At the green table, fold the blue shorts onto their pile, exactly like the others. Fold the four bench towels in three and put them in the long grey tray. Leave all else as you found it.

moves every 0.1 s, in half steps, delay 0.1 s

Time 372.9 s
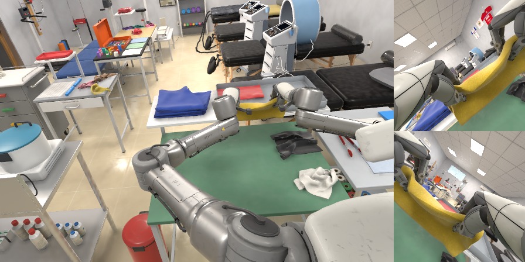C534 R571639496487584553480446581003t516537635i526555636m505557636r489553632e656633404 L529639496514584553480555419005t516465636i526445636m509443637r489449631e456620386

Rt505540481 Lt506456480 B523500500
Rt505540481 Lt506456480 B529500500
Rt505540481 Lt506456480 B535500500
Rt505540481 Lt506456480 B539500500
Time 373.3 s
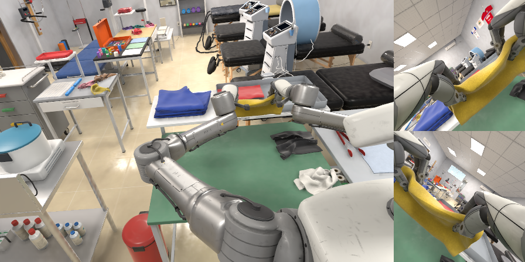C534 R570640508487584553479446581003t516537635i526555636m505557636r489553632e655633416 L529640508514584553480554419005t516465636i526445636m509443637r489449631e455621398

Rt505540481 Lt506456480 B543500500
Rt505540481 Lt506456480 B546500500
Rt505540481 Lt506456480 B547500500
Rt505540481 Lt506456480 B548500500
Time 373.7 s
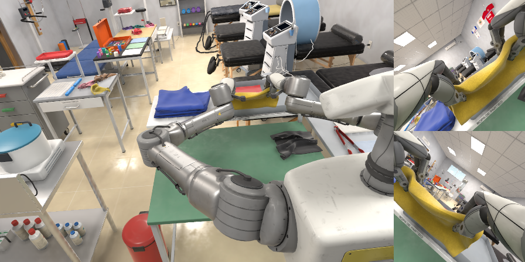C534 R569640526487584553479446581003t516537635i526555636m505557636r489553632e654633435 L528640526514584553480554419005t516465636i526445636m509443637r489449631e454620417

Rt505540481 Lt506456480 B548500500
Rt505540481 Lt506456480 B546500500
Rt505540481 Lt506456480 B543500500
Rt505540481 Lt506456480 B541500500
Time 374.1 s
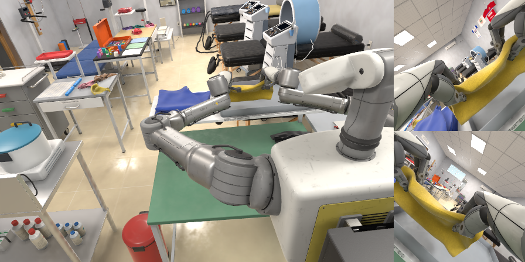C534 R568640546487584553480446582003t516537635i526555636m505557636r489553632e653633454 L527640546514584553480554419005t516465636i526445636m509443637r489449631e453620437

Rt505540481 Lt506456480 B536500500
Rt505540481 Lt506456480 B531500500
Rt505540481 Lt506456480 B525500500
Rt505540481 Lt506456480 B518500501
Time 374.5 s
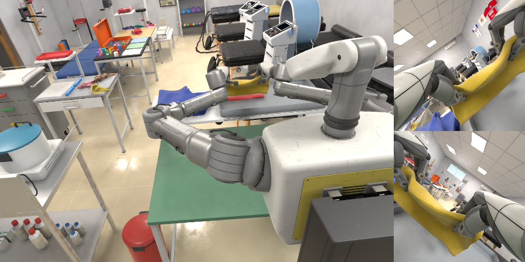C534 R568640561487584553480446582003t516537635i526555636m505557636r489553632e653633468 L526640561514584553480554419005t516465636i526445636m509443637r489449631e452620450

Rt505540481 Lt506456480 B511500501
Rt505540481 Lt506456480
Rt505540481 Lt506456480
Rt505540481 Lt506456480
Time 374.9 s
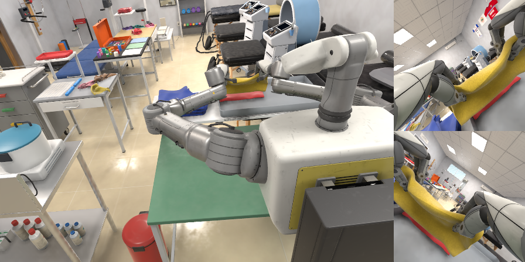C534 R567640565487584553479446581003t516537635i526555636m505557636r489553632e653633471 L526640565514584553480554419005t516465636i526445636m509443637r489449631e452620453

Rt505540481 Lt506456480
Rt505540481 Lt506456480
Rt505540481 Lt506456480
Rt505540481 Lt506456480
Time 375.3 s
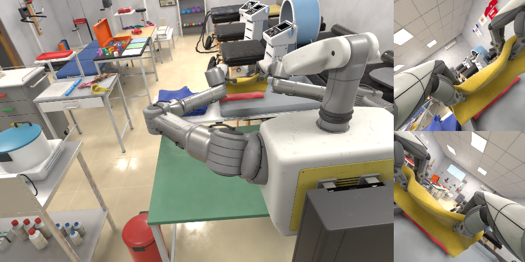C534 R567640565487584553479446581003t516537635i526555636m505557636r489553632e652633471 L526640565514584553480554419005t516465636i526445636m509443637r489449631e452620453

Rt505540481 Lt506456480
Rt505540481 Lt506456480
Rt505540481 Lt506456480
Rt505540481 Lt506456480
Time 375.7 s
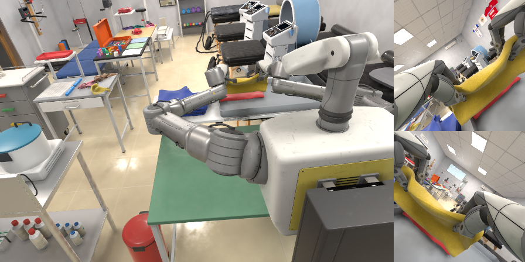C534 R567640565487584553479446581003t516537635i526555636m505557636r489553632e652633471 L526640564514584553480554419005t516465636i526445636m509443637r489449631e452620453

R503502503t505540481 L503502503t506456480
R507506510t505540481 L508506512t506456480
R513516520498504501500t505540481 L511514526498502501500t506456480
R519524529497506499500t505540481 L514524536t506456480
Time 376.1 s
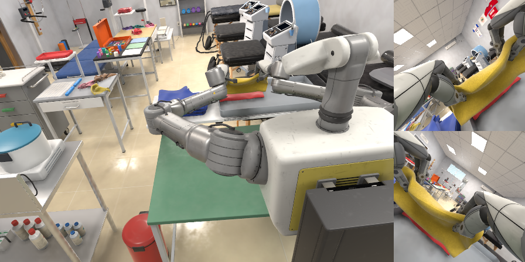C534 R568641566487584553480446582003t516537635i526555636m505557636r489553632e652634471 L527641566514584553480554419005t516465636i526445636m509443637r489449631e455621455

R519528533497506499500t505540481 L514530537498500501500t506456480
R514530531497504499500t505540481 L511532535499500503500t506456480
R510532526497504499500t505540481 L507530530497502503500t506456480
R507534521497504499500t505540481 L502532523t506456480
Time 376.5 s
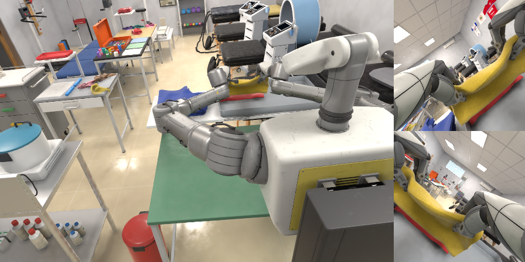C534 R571647574489586551482448584003t516537635i526555636m505557636r489553632e648635471 L529648575513585550478552417005t516465636i526445636m509443637r489449631e462623459

R503536516497504499500t505540481 L499534518498500501500t506456480
R500536515497502499500t505541481 L498538516496500502500t506456480
R503534512497500499500t505541481 L499536513496500502500t506456480
R503532507497500499500t505541481e486504502 L499532507496500502500t506456480
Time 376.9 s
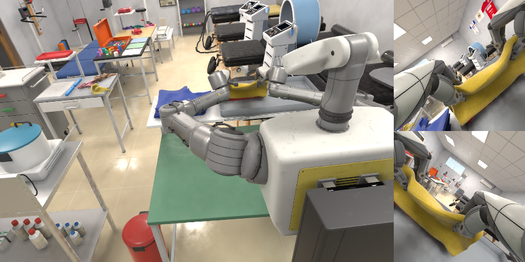C534 R571655578490587549483450585003t516537635i526555636m505557636r489553632e645638471 L530655579513587548477550416005t516465636i526445636m509443637r489449631e467626461

R503526501497500499500t505541481 L500528500t506456480
R503520497497500499500t505541481 L498522496498500501500t506456480
R502514495t505541481 L498518495t506456480
R502510495t505541481 L498512495498500501500t506456480
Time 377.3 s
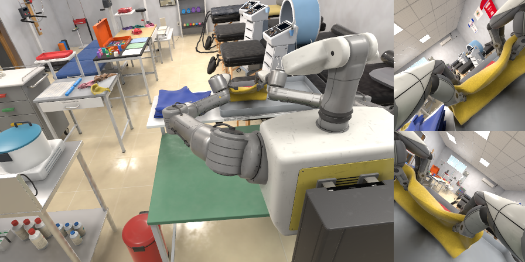C534 R571661578491588547483453586003t516537635i526555636m505557636r489553632e644639471 L530661580513588546477548415005t516465636i526445636m509443637r489449630e468629461

Rt505541481 L498506495t506456480
Rt505541481 Lt506456480
Rt505541481 Lt506456480
Rt505541481 Lt506456480
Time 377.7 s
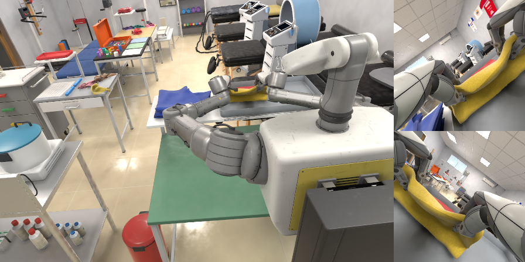C534 R571663578491588547483453586003t516537635i526555636m505557636r489553632e644640471 L530662579513588546477547415005t516465636i526445636m509443637r489449630e468629460

Rt505541481 Lt506456480
Rt505541481 L499496498t506456480
R504494500t505541481 L500494500501500502500t506456480
R503490503503502501500t505541481 L498490501503500501500t506456480e510494509
R503484503t505541481 L499488503504500500500t506456480e509494505
R502484504504500500500t505541481 L497484503504500500500t506456480
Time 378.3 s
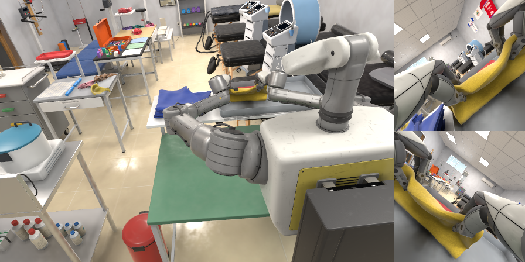C534 R571661579490588547484452586003t516537635i526555636m505557636r489553632e644639471 L530661580513587547477549416005t516465636i526445636m509443637r489449630e468628461

R502482505506500499500t505541481 L497484503504500500500t506456480
R504484505504500500500t505541481 L499484503504500498500t506456480
R503486503504500500500t505541481 L499488503504500498500t506456480
R503490501t505541481 L498492501t506456479
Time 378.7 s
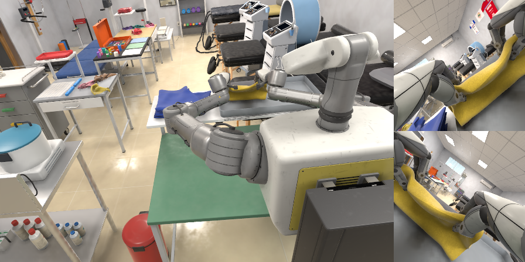C534 R571658581490586550484449584003t516537635i526555636m505557636r489553632e643639471 L530658582514586549478551417005t516465636i526445636m509443637r489449631e469628461

Rt505541481 Lt506456479
Rt505541481 Lt506456480
Rt505541481 Lt506456480
Rt505541481 Lt506456480
Rt505541481 Lt506456479
R502500495t505541481 L499500494t506456479
R502502490t505541481 L500502491t506456480
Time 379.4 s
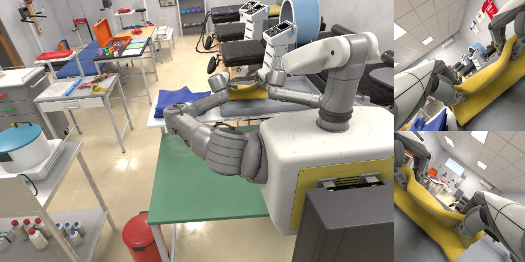C534 R571658581490586551484448584003t516537635i526555636m505557636r489553632e643639471 L529658582514586550478552417005t516465636i526445636m509443637r489449631e469628461

R502504486t505541481 L499506487t506456480
R503504481t505541481 L499508483t506456480
R504506480t505541481 L499508478t506456479
R504508480t505541481 L499508478t506456479
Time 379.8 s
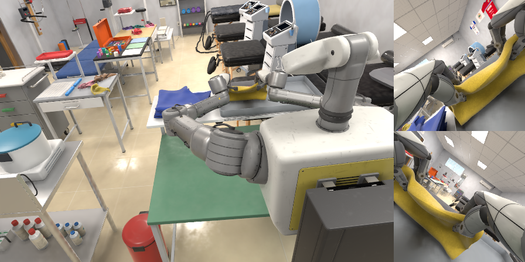C534 R571660578490586551484448584003t516537635i526555636m505557636r489553632e645641470 L529660579514586550478552417005t516465636i526445636m509443637r489449631e467630459

R504508480498500501500t505541480 L500508480498500501500t506456480
R504508480496500500500t505541480 L500508480496500502500t506456480
R504508480t505541481 L500508480t506456480
R503508481497500499500t505541481 L500508480496500502500t506456480
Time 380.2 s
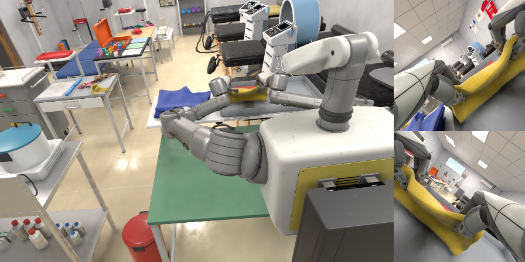C534 R571662574490587549483450585003t516537635i526555636m505557636r489553632e647642469 L530662576513586548478550416005t516465636i526445636m509443637r489449631e465632458

R503506483497500499500t505541481 L499508483t506456480
R503502488t505541481 L501504487t506456480
R503500492t505541481 L499502492t506456480
R502498495t505541481 L498500495t506456480
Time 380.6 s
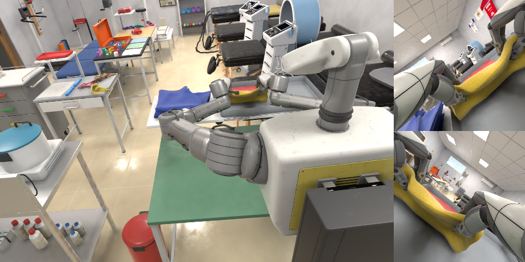C534 R571663572490587548483451586003t516537635i526555636m505557636r489553632e648643468 L530663573513587547478549416005t516465636i526445636m509443637r489449631e464632457

Rt505541481 Lt506456480
Rt505541481 Lt506456480
Rt505541481 Lt506456480
R504498494t505541481 L499500494499500503500t506456480
R504500489497500499500t505541481 L500502489t506456480
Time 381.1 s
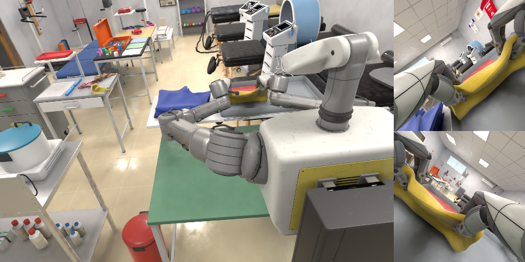C534 R571663571490587548483451586003t516537635i526555636m505557636r489553632e648643468 L530663573513587547478549416005t516465636i526445636m509443637r489449631e463632457

R504504485t505541481 L500504485498500501500t506456480
R503508481497502499500t505541481e503498501 L498508481496500502500t506456480
R502510479497502499500t505541481e504498500 L500510480496502502500t506456480
R504510480495500498500t505541480e504502498 L500510480496502502500t506456480
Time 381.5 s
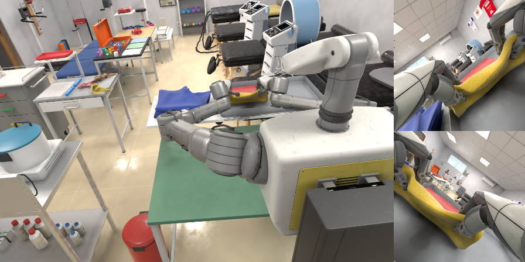C534 R571665568491588546484453587003t516537635i526555636m505557636r489553632e649644468 L530665570512588545477547415005t516465636i526445636m509443637r489449630e462633456

R505512482t505541480e501506497 L500512480496500502500t506456480
R503512483496500500500t505541481 L500512480496500502500t506456480
R503512483496500500500t505541481 L499514483495500502500t506456480
R503512481t505541481 L499514483t506456480
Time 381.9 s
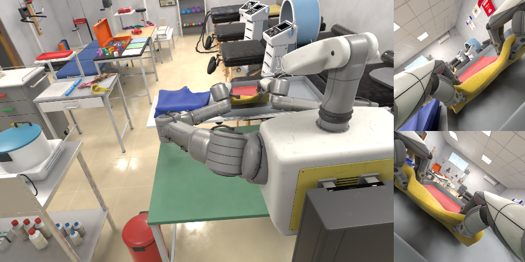C534 R571668565491590543483456588003t516537635i526555636m505557636r489553632e651645467 L530668566512590543477544413005t516465636i526445636m509443637r489449630e460633455

R503514483497500497500t505541481 L499514483496500502500t506456480
R504516485495500498500t505541481 L500516485495500502500t506456480
R503512488t505541481 L499516487t506456480
R503510492497500499500t505541481 L499512492496500502500t506455479
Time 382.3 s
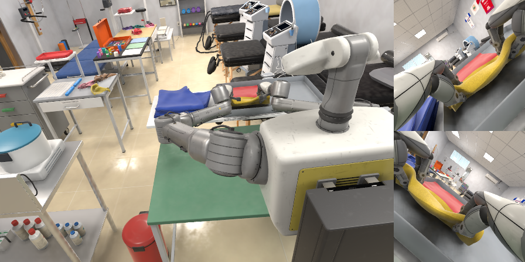C534 R571672562492591541483458589003t516537635i526555636m505557636r489553632e652647466 L530672564511591540476542412005t516465636i526445636m509443637r489449630e460634454

R502506495t505541481 L499506494t506455479
Rt505541481 Lt506455479
R503498497t505541481 Lt506455479
Rt505541481 Lt506455479
Rt505541481 Lt506456479
Rt504533486i495484492m501492495r500499498 Lt505464485i495516493m497510494r500498500
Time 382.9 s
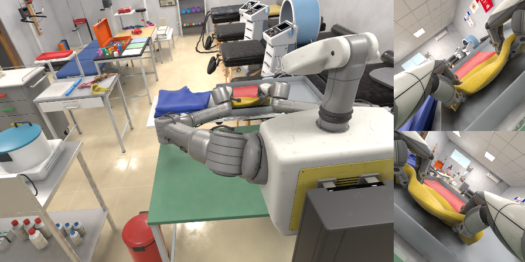C534 R571673562492591540482459590003t516537635i526555636m505557636r489553632e651647466 L530673563511591539476541412005t516465636i526445636m509443637r489449630e460634454

R503496497t501513495i499502499m501505498r499510500 L498498496t501485494i499498500m498496498r500492500
Rt499494499i499518501m501515500r500516501 Lt499504498i502486499m499484500r499479502
Rt498490499i496514499m499513499r500517499 Lt499508499i504485499m500487499r500483501
Rt498487500i497516499m499512500 Lt498511500i502485498m499488498r500489500
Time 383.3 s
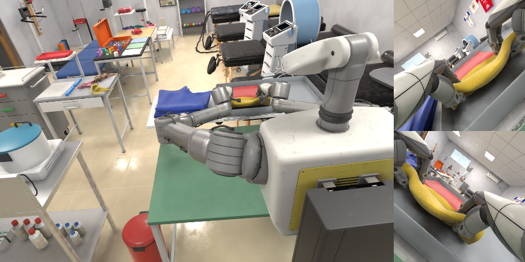C534 R572673562492591540482459590015t516536634i527565636m507568636r489566632e652647466 L530673563510591539476541412016t516465634i524435636m507432637r489434632e459634454

Rt499493500i498508499m500505500r500505499 Lt499506500i501492499m499495499r500494500
Rt500499500i500503500m500501500 Lt500501500i500499500m500499500
Lr500498500
L502496495e504494505
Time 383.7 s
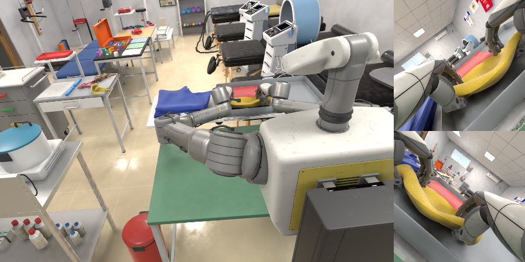C534 R572673562492591540482459590032t515527634i525575635m506575635r489574631e652647466 L530673563510591539476541412032t515473634i525425635m506425636r489426632e459634454

R500496496 Li500501500e501492502
R501496493 L501494493
R501496493
R501496493 L501496493
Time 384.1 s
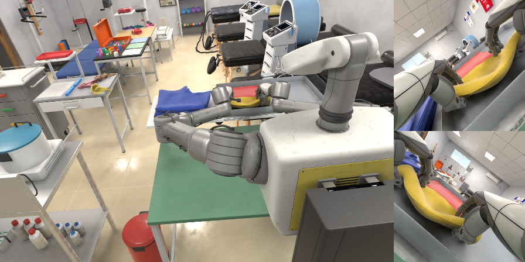C534 R572672561492591540482459590031t515527634i525574635m506574635r489574631e652647465 L530672562510591539476541412031t515473634i525426635m507426636r489426631e459633454

R502496495
R502496495 L499496494
R502494495
R501494493 L501496493
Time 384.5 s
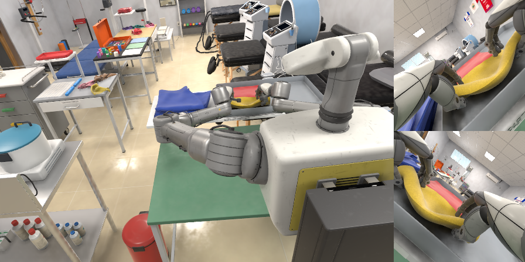C534 R572672560492591540482459590031t515527634i525574635m506574635r489574631e652647465 L530672562510591539476541412031t515473634i525426635m507426636r489426631e458633454

hold
R502496495 L502496495
R502496495 L500496496
hold
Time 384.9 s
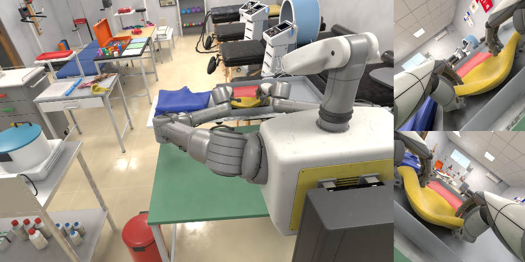C534 R572671560492591540482459590031t515527634i525574635m506574635r489574631e653647465 L530672561510591539476541412031t515473634i525426635m507426636r489426631e458633453

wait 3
R501498497
R500498496
hold
hold
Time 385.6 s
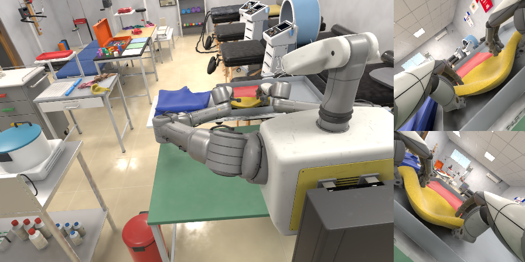C534 R572671559492591540482459590031t515527634i525574635m506574635r489574631e653647465 L530671561510591539476541412031t515473634i525426635m507426636r489426631e458633453

hold
R502498495 L501496493
R502496490 L501496488
R502492486 L502494486
R501490482 L503490483
